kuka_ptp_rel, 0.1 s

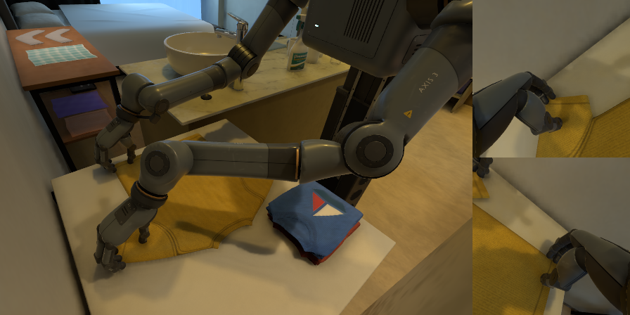R joints 24 15 -22 72 16 -54 13, 657 -174 797, -1 0 -100, 98 21 -1, 33, tips 17 22 124, 26 72 124, 6 71 125, -15 72 121. L joints 33 12 -40 62 -2 -60 61, 673 104 797, 0 0 -100, -97 -23 0, 40, tips 16 -19 123, 26 -75 124, 6 -75 124, -15 -74 121. Torso joints 720. Base. Camera 615 430 1274, -38 -67 -64, -89 45 6

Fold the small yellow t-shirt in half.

R: PTP_REL {A1 -0.34, A2 0.13, A3 0.06, A4 0.66, A5 -0.05, A6 -0.29, A7 0.02}
R: GRIP(19.2)
R: SET_thumb({thumb_x 1.0, thumb_y 6.1, thumb_z -2.1})
R: SET_index({index_x 0.0, index_y -3.0, index_z -1.0})
R: SET_middle({middle_x 0.0, middle_y -2.1, middle_z -0.9})
L: PTP_REL {A1 -0.31, A2 0.06, A3 -0.03, A4 0.54, A5 -0.19, A6 -0.25, A7 0.08}
L: GRIP(22.6)
L: SET_thumb({thumb_x 0.9, thumb_y -8.2, thumb_z -2.0})
L: SET_index({index_x -1.0, index_y 5.0, index_z -1.0})
L: SET_middle({middle_x 0.0, middle_y 1.9, middle_z -1.0})
